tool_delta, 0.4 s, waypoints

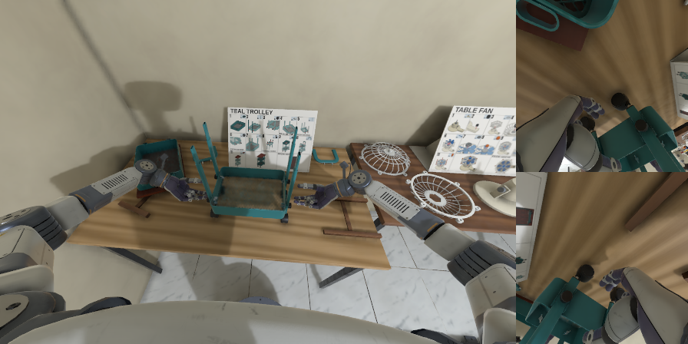R 165 581 388, -100 2 8, 2 100 -2, 78, tips 15 0 125, 24 93 125, 6 94 126, -10 41 66, -22 39 59. L -228 587 416, 100 -1 -8, -1 -100 2, 79, tips 15 0 125, 24 -93 125, 7 -94 126, -10 -40 66, -21 -39 60. Base. Head 5 49. Camera 680, 0 76 65, 100 0 0

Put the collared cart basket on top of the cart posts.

R500499489500500500499t500499500i500500500m500501500r500500499l500500500 L499500490500500500501t500500500i500500500m500499500r500500500l500500500 B500500500 E500500
